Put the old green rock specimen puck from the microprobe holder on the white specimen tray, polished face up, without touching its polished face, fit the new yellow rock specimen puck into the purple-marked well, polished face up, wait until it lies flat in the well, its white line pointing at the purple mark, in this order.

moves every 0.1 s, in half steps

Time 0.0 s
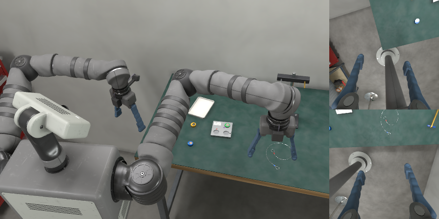C544 R562734424500600500598500482124e496686471 L436745487500600500575500434124e354672494

R500500500500500500460
R498504510500500500460 L490500502500498500500
R494508525500498500460 L476500504500494500500
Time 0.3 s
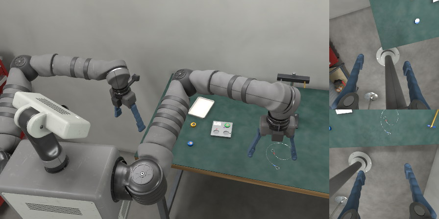C544 R562734424500600500598500482124e496686471 L436745487500600500575500434124e353672495

R486520553500494500500 L449500508500490500500
R478530580500492500500 L419500514500484500500
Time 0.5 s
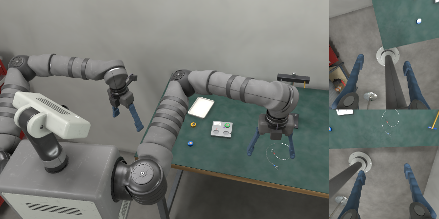C544 R562735427500600500599500483113e494688473 L433745487500600500576500436124e350672495

R472542606500490500460 L394500518500480500500
R467550625502490500460 L378500521500476500500
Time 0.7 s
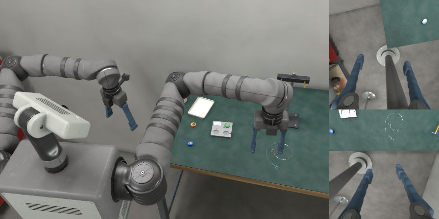C544 R560738435500600500599500486073e489692475 L425745489501600500580500440124e342672495

R466558633502488502461 L377500519500476502500
R464564637502488502500 L389500517498476502500
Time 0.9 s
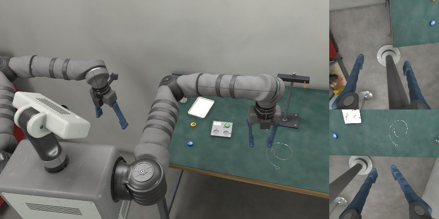C544 R557742446500600500599500489034e482698477 L415745491501600501584500445124e331672494

R464570637500486500500 L413500513498482502500
R462574637500488500500 L439500509498486502500
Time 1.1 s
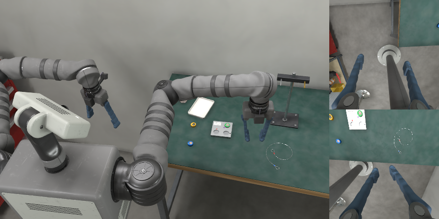C544 R555746454500600500600500492034e477704479 L408745492501600500586500450124e323672493

R462576637502488500500 L462500506
R464580637502488500500
